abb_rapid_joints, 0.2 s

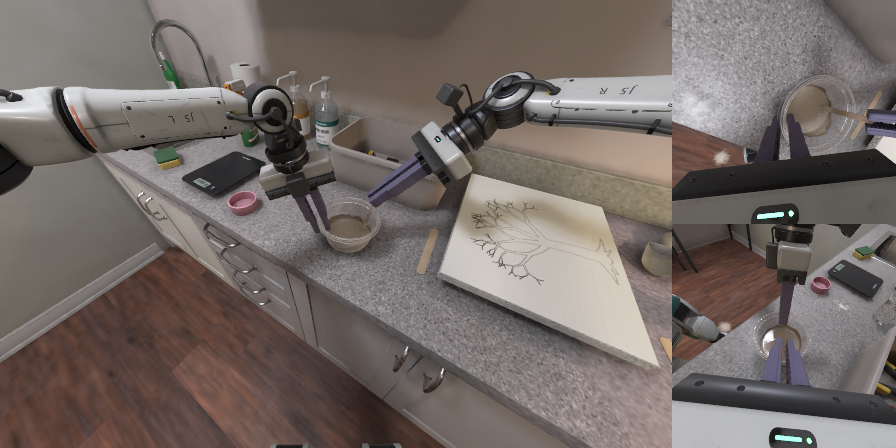R joints 114 40 -121 84 -26 58 107, 521 -84 122, -3 71 -70, 100 4 0, 8. L joints 102 24 -101 86 -72 71 66, 509 32 53, 3 -26 -97, 12 -96 26, 14. Torso joints 352. Base. Head 0 45. Camera 151 -1 414, 71 0 -71, 0 -100 0
T_ROB_R: MoveAbsJ [114.0,40.2,-120.7,83.8,-25.6,57.6,106.5], vmax, fine, tool0;
T_ROB_R: g_MoveTo 7.9;
T_ROB_L: MoveAbsJ [102.4,23.8,-101.1,85.6,-72.1,71.2,65.7], vmax, fine, tool0;
T_ROB_L: g_MoveTo 13.9;
Set_torso [352.0];
Set_base [0.0,0.0,0.0];
Set_head [-0.1,45.0];

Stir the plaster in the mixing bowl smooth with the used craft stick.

T_ROB_R: MoveAbsJ [111.3,33.5,-119.0,76.0,-24.4,58.3,106.6], vmax, fine, tool0;
T_ROB_R: g_MoveTo 0.1;
T_ROB_L: MoveAbsJ [102.4,24.1,-101.0,85.8,-72.1,71.0,65.7], vmax, fine, tool0;
T_ROB_L: g_MoveTo 0.0;
